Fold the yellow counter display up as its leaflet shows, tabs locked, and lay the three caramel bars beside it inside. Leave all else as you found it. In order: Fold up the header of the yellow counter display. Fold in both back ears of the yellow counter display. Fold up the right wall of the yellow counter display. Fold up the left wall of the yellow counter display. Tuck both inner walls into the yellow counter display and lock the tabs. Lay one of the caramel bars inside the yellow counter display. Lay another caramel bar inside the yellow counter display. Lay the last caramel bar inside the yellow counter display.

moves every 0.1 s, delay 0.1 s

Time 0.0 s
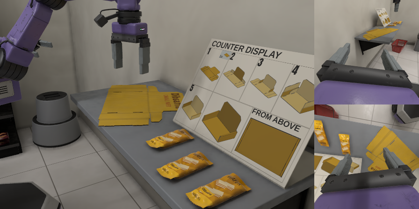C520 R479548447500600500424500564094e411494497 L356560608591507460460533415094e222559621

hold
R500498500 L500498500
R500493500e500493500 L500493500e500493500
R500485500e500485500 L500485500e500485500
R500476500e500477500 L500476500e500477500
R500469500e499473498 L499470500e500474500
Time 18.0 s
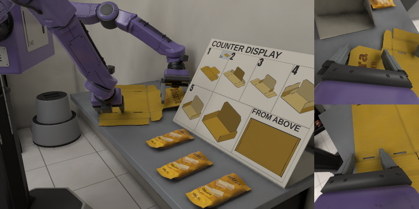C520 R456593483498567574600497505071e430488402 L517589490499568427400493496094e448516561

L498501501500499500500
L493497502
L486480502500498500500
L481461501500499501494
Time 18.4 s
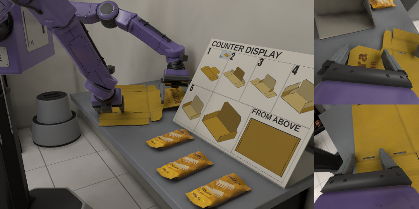C520 R456593483498567574600497506072e430488402 L516588491500568427400494494094e448511563

L472450499
L464449497501501502481
L458455496
L452464495501502503481
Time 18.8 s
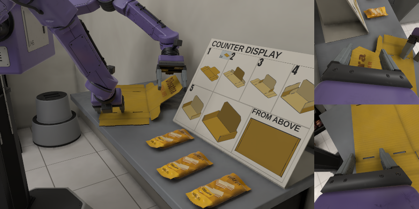C520 R456593483497567574600497506073e430488403 L509571491503568427400495492077e444490571

L450473495500502503500
L448481495500502503490
L446489495
L444497495e484479519
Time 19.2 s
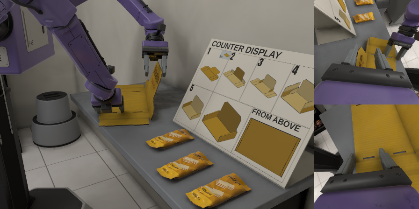C520 R456593483497567574600497506072e430488403 L494561490502568427400495493051e439479575

L444506496e488487519
L444515496e492494518
L447522496
L450529496
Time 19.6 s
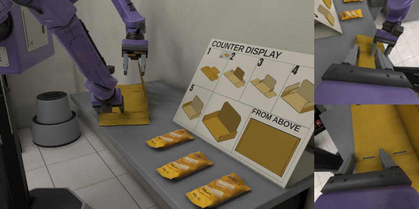C520 R456593483497567574600497506072e430488403 L473562488501568427400494493050e434473582

L455537497
L461542498
L470540499
L479535499
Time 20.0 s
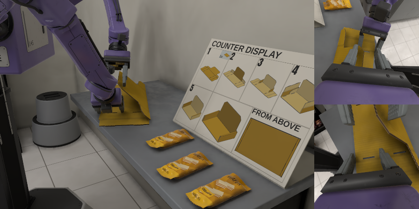C520 R456593483497567574600497506072e430488403 L460572487500568427400494494050e436478585

L487524500
L492516500
L503498500
L514479500
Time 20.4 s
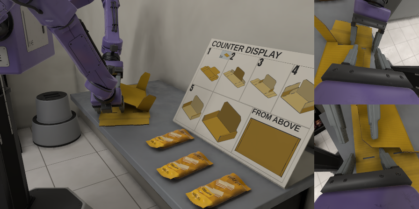C520 R456593483497567574600497506072e430488403 L454580487500568427400494494050e440486587

L527465501
L537459502
L546461503
L552466504
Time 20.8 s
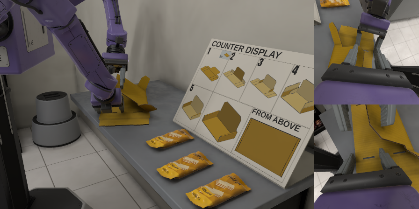C520 R456593483497567574600497506072e430488403 L462569488500568427400493494050e435475584

L557475504
R504502499499502499514 L559481507500499500505
R508490497499508498509 L552484522500495499500
R511476495499514496515 L540484541500490499509
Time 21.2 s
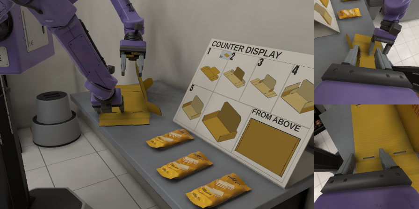C520 R457593483499568574600496505085e429488402 L481560489500568427400493494055e435473579

R517465493499519494500 L527482556500487498500
R521464494499520494500 L517483562500486497509
R530472495499519494500 L513487564501487496500
R539481495499519494500 L510494564501488496510
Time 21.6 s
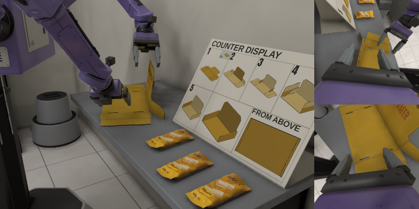C520 R462584481515568572599492487092e422483397 L490555504510568428402495482069e430470587

R549490495498518494500 L505499565502489496500
R555496496498518494500 L499502566502490496509e470498541
R559501498498517494500 L495504566502490495500
R559504499498516494500 L494508563502490494506
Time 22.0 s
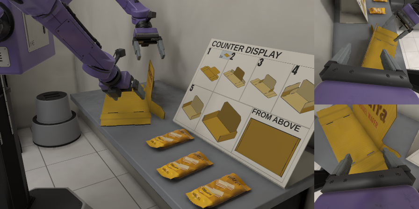C520 R479579479536568564592484465092e422486395 L493553529524568431406500467088e418468604

R544504499499512495500 L495516553503490494500
L495526541504489494500
L495537525505489493500
L493547512505488492500
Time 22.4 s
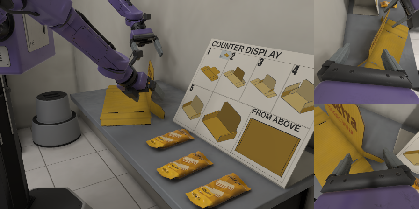C520 R492580479547567558586479454092e425492395 L491559547537568437411508456094e412471614

R500500500500500500500 L493556502505488492500
L494559497505488492500
L496544496
L497523497502495497500
